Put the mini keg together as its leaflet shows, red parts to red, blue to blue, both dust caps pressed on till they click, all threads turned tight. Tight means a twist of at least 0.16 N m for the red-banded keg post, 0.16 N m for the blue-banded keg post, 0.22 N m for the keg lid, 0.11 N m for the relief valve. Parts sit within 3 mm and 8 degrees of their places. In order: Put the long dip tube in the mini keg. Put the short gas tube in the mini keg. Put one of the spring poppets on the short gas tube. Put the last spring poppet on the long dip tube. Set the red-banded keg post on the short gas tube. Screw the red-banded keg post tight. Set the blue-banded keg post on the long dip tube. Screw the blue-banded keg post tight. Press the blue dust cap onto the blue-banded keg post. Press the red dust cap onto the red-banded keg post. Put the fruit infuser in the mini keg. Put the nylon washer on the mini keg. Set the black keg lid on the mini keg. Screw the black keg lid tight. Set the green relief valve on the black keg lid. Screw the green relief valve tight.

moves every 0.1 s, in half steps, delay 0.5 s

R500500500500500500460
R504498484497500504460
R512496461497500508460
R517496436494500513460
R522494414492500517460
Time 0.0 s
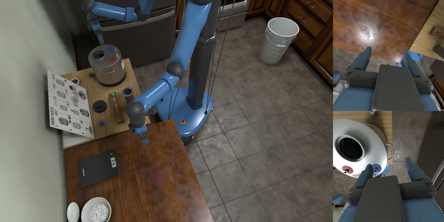C558 R384747551500600500457500590094e459710565 L467747368500600500456500590094e512702433

R528496401493500517472
R531498393494498515500
R532498391492498513500
R532500391494500511500
R532502391495500509500
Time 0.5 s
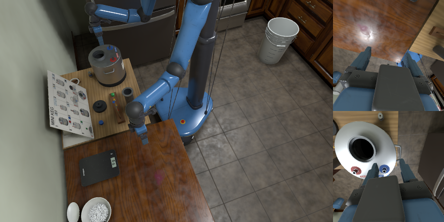C558 R387746538491599496457500590047e466712563 L467747368500600500456500590094e511702433

R532504391495500507500
R532504391497500506500
R532504391497498504500
R532504391497498504500
R534506392497500504500
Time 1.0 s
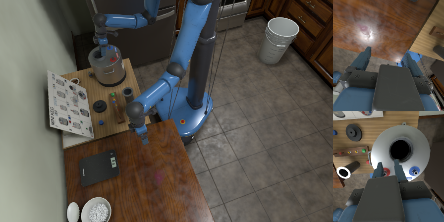C558 R396746508479597491456499590033e472713557 L467747368500600500456500590094e512702433

R533506394497500504500
R531504393495498505500
R532504391495498505500
R532504391495500505500
R529504393495500507500
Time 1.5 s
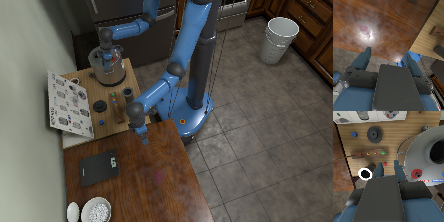C558 R405748478474596489456498590033e470709544 L467747368500600500456500590094e512702433

R529506393495498507500
R526506403495498507500
R522508416495500507500
R517512436495500505500
R512516457495498503500
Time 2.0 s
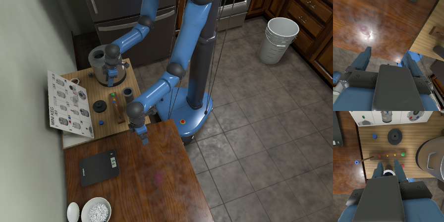C558 R414749448469594486456499590033e470701527 L467747368500600500456500590094e512702433

R505514477
R501506492
hold
hold
hold
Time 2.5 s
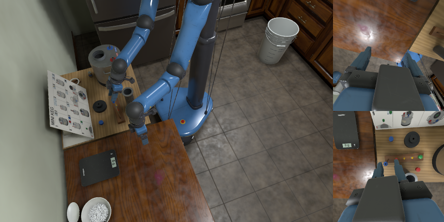C558 R420753427464592482455499589033e470691512 L467747367500600500456500590094e512702433

R500502500
R498512500
R496522501
R498524502
R500520502
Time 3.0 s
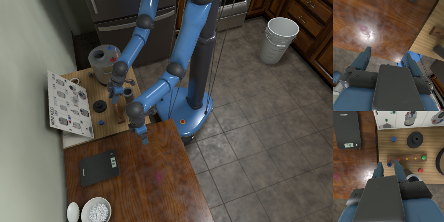C558 R420754426464591482455500589033e470690511 L467747368500600500456500590094e512702433

R500510500
R500502500
hold
hold
R500500500500500500467
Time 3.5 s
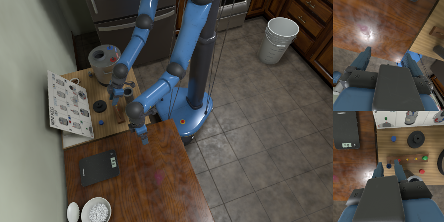C558 R420759426464591482455500589033e469689510 L467747368500600500456500590094e512702433

hold
R500498500
hold
hold
hold
R502490502
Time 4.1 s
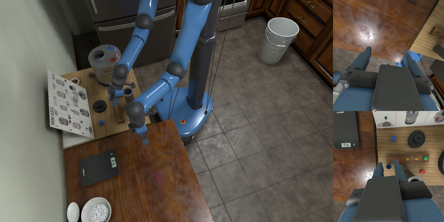C558 R420759426464591482455500589033e469688510 L467747368500600500456500590094e512702433

R500470502
R497454506498500500500
R494448515496502497500
R485446534493504495500
R473444561489506490500
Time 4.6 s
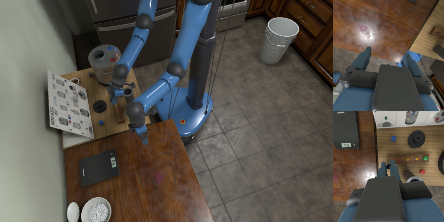C558 R420758426464591482455500589014e469689510 L467747368500600500456500590094e512702433

R462452583487510490500
R454468594487512490500
R451482600489512492500
R449490600493512495500
R452492592495514495500
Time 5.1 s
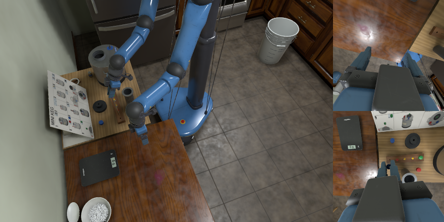C558 R417744433467592477457507590014e469697519 L467747367500600500456500590094e512702433

R458490579495512493500
R467494562495510495500
R476508543494508497500
R486512524
R495506509
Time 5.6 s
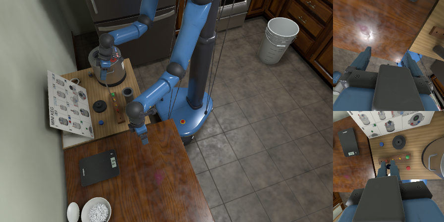C558 R403738460471591472469519593014e467706537 L467747368500600500456500590094e511702433

hold
hold
hold
B499501502
B497506507
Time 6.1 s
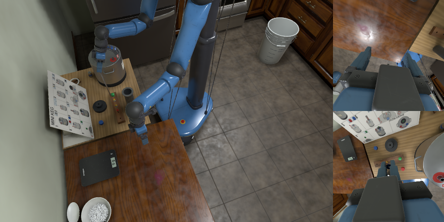C558 R398739470472591470474523594014e467708543 L467747368500600500456500590094e512702433

L502498500 B494512513
B490518520
B486523527
B483528533
B481533538
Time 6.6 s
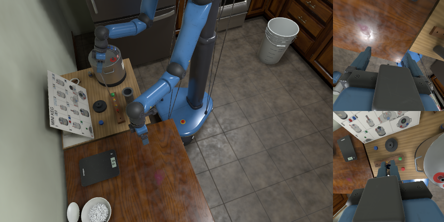C558 R399739468472591470474523594014e468708542 L469747367500600500456500590094e513702432

R504498501500502500500 B479536542
B478538545
B477539547
B476540547
B476540547
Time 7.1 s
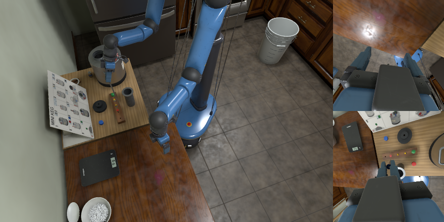C558 R420739445476591467463523590014e480708526 L501747352500600500446500584094e538702422

B477539546
B478536544
B480533540
B483530535
B486526530
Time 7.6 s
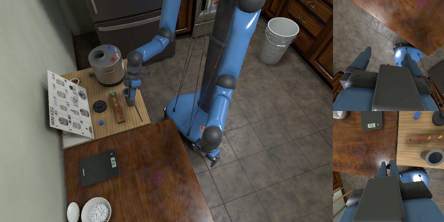C558 R459740413482591464449523583014e504708504 L556747336500600500432500573094e579702411

B488520524
R496500501 B491515517
B495509510
hold
hold
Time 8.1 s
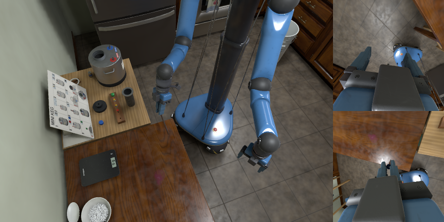C558 R495739392487591461437523574014e525708489 L602747330500600500422500563094e613702408

hold
hold
hold
hold
hold
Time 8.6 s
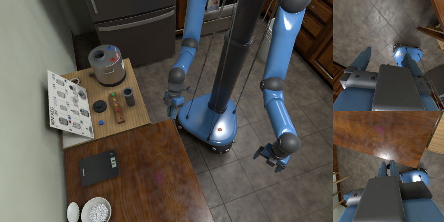C558 R504739389488591461435523572014e531708486 L613747330500600500420500560094e622702408

hold
hold
R483492522502504500500
R465482544502508502500
R450474564503512505500
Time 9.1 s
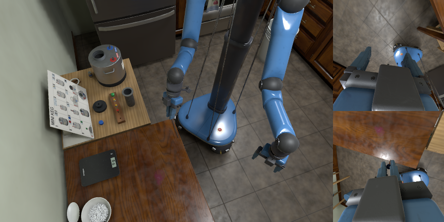C558 R504739388488591461435523572014e531708486 L613747330500600500420500560094e622702408

R442468581505514505500
R435466590505516507500
R428466593505518507500
R426466592503518508500
R426466592503516508500
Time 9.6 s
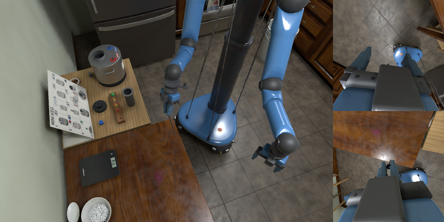C558 R497736397485591463438521576014e530710490 L612747330500600500420500560094e622702408

R426466592503516508500
R428466595503516510500
R428464593502514512500
R428464593502514512500
R426464594500514512500
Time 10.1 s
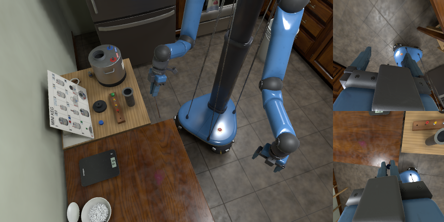C558 R477726422474591468449515585014e528713500 L612747330500600500420500560094e622702408

R426464594500514512500
R426464594500514512500
R428464593500514512500
R428464593500512512500
R428464595498512512500
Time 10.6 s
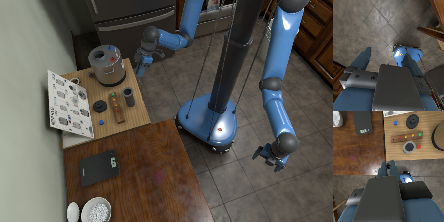C558 R457717447461588473460510591014e526714507 L612747330500600500420500560094e622702408

R429466597499514510500
R431470597499514508500
R431472597501512506500
R433472600501512504500
R437474600500514502500
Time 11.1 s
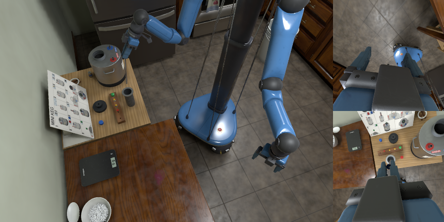C558 R438707473449583478470507595014e520713512 L612747330500600500420500560094e622702408

R439478602500516498500
R441482605503516494500
R444486605503518490500
R448492606504518486500
R451496604506518485500
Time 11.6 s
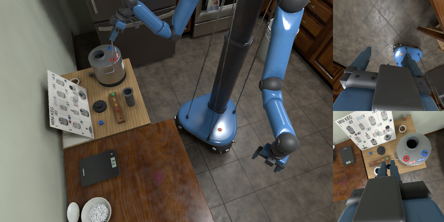C558 R419699500443580484481507598014e507710517 L612747330500600500420500560094e622702408

R460504595506518485500
R468510580506518485500
R480518558506514487500
R489520537503508490500
R495514518503504496500
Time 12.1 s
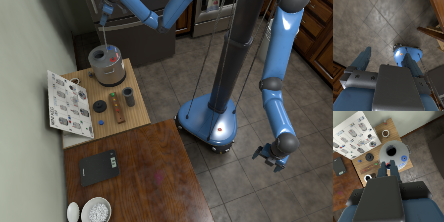C558 R403697529450587495498505600014e490701526 L612747330500600500420500560094e622702408

hold
R500500498500500500500
hold
hold
R500502500
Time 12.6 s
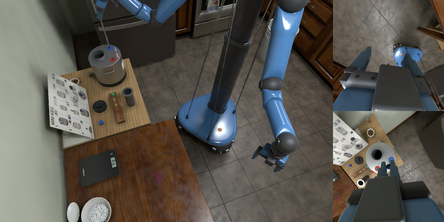C558 R398701543459591503509500600014e484696531 L612747330500600500420500560094e622702408

R500506498
R500510498500500498500
R502510498
R502508498
R500508498
R500508500
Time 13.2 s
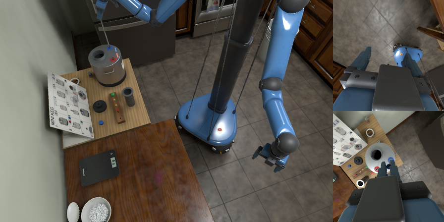C558 R398701543459591503509500600014e485696531 L612747330500600500420500560094e622702408

R500508500
R500508500
R500508500
hold
hold
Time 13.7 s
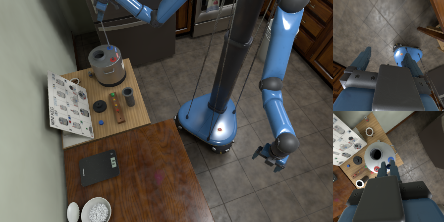C558 R398704542460592504509500600014e485697530 L612747330500600500420500560094e622702408

R502500500
hold
R500502500
R500514500
R500528500
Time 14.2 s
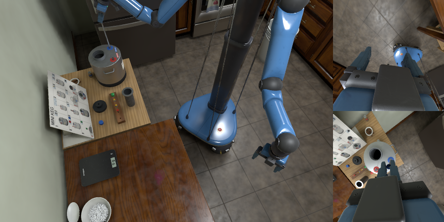C558 R398706542460592504509500600014e486697530 L612747330500600500420500560094e622702408

R500544500
R502556500
R502562500
R500566500
R500568500
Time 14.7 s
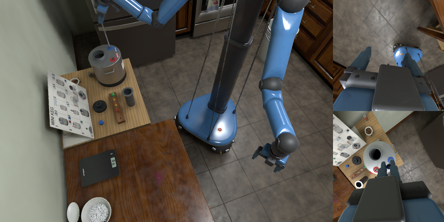C558 R398709542460592504509500600014e488699530 L612747330500600500420500560094e622702408

R502568500
R502566500
R500566500
R500566500
R502562498
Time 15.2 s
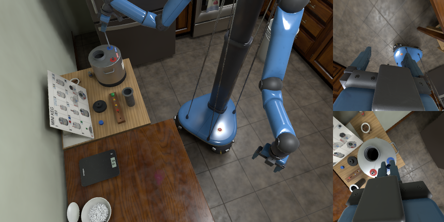C558 R398727542460592504509500600014e494703529 L612747330500600500420500560094e622702408

R502554500
R500546500
R500538500
R502528498
R502514498
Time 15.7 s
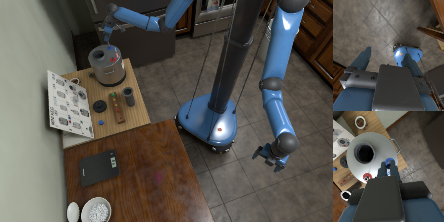C558 R398746542460592504509500600014e499706528 L612747330500600500420500560094e622702408

R500504500
hold
hold
hold
R500498500500500500512
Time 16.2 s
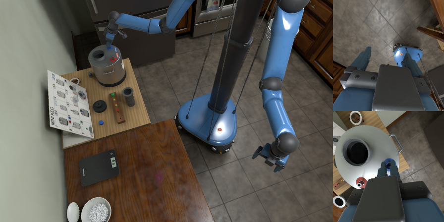C558 R398755543460592504509500600014e500706528 L612747330500600500420500560094e622702408

hold
hold
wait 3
R500498500
R502480498
R507462495498502500507
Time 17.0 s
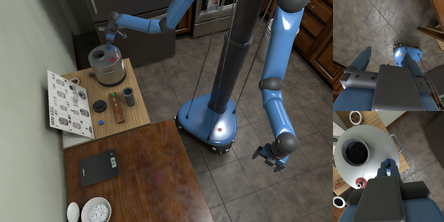C558 R398755542460592504509500600026e500706528 L612747330500600500420500560094e622702408

R528468474496510497500
R552482449495518495500
R570494431493526493500
R578504420491530493500
R581514417491532493500
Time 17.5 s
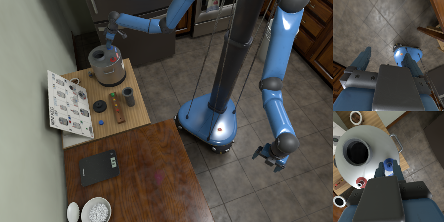C558 R398752542460592504509500600026e500706528 L612747330500600500420500560094e622702408

R578526418493532495500
R568546421493534493500
R555564427493536491500
R537582437495538489500
R524592449497534490500
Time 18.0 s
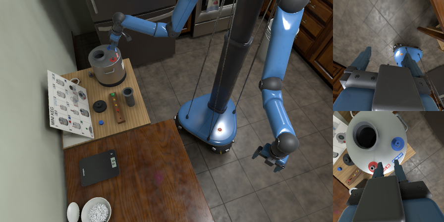C558 R415749526466594506530506595033e514712521 L612747330500600500420500560094e622702408

R511588465499526492500
R505578479501518494500
R502562488501510496500
R503546494
R502524500498500500500
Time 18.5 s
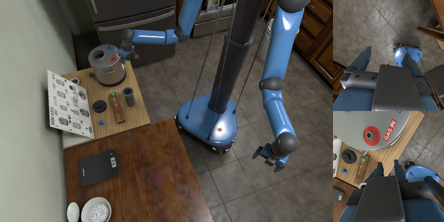C558 R430766506476596511561506579033e521714517 L612747330500600500420500560094e622702408

hold
hold
hold
B500499501
B504493510
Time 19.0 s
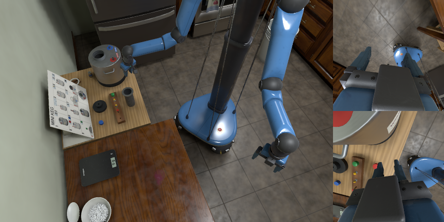C558 R431784502482597514570503571033e518713515 L612747330500600500420500560094e622702408

B511482525
B519469541
B524460553
B528455561
B530454563
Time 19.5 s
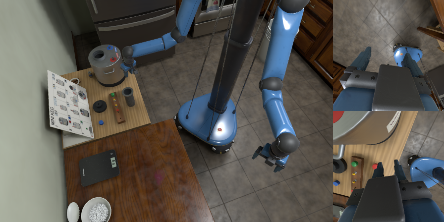C558 R430783500481597514569503572033e516713515 L614747330500600500419500559094e622702409

B528456560
B523463551
B516473538
B509486521
hold
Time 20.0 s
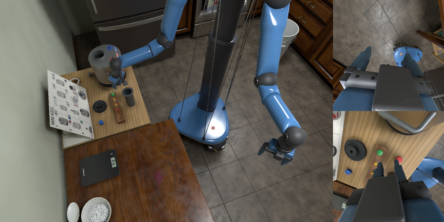C558 R409784468479597509553503585033e491713499 L622747339500600500409500541094e615702417

hold
hold
hold
hold
hold
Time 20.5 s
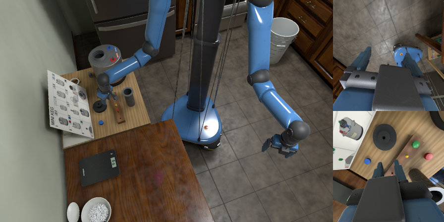C558 R400784446478597507543503590033e478713487 L627747343500600500405500530094e611702420

hold
hold
hold
R523510491500510498500
R546526478503522496500
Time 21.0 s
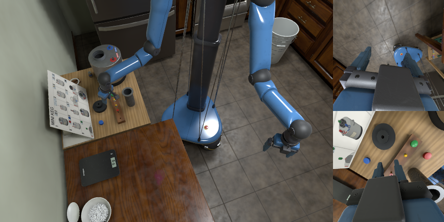C558 R401784447478597507543503590033e478713488 L628747343500600500405500530094e611702420

R557532468503526496500
R560532464501526496500
R548534473500520498500
R531532484500510498500
R515518492
